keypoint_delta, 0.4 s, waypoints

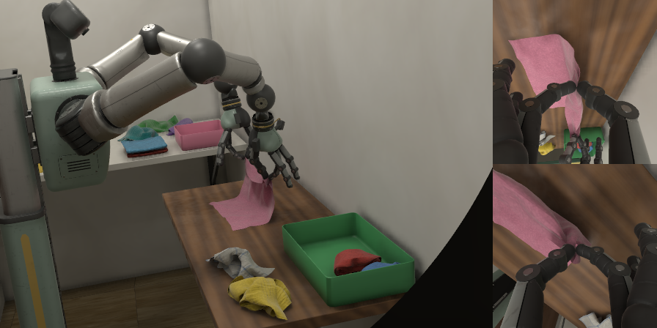R 9 551 1807, 0 97 23, 86 11 -50, 0, tips 0 -9 145, 23 78 145, 0 9 146, -23 78 145. L -59 545 2009, 14 97 -18, 97 -10 22, 0, tips 0 12 144, 23 -78 145, 0 -6 144, -23 -77 145. Base. Camera 686, -3 27 96, 100 9 0

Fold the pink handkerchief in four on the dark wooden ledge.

R504507502496500502504500497t500510495i500500500m500486494r500500500 L505508501504500501495500500t500496499i500500500m500506498r500500500 B500500500
